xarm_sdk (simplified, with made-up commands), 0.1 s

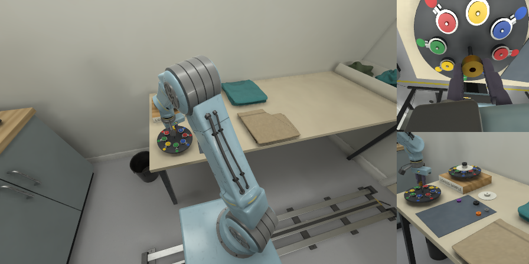R 529 196 96, 1 1 -100, 34 -94 0, 27. Camera 17 167 638, 65 -15 -74, -23 -97 0
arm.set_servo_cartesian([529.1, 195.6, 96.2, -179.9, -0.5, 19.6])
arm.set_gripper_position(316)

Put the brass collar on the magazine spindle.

arm.set_servo_cartesian([529.0, 195.6, 83.2, -179.9, -0.6, 19.6])
arm.set_gripper_position(0)
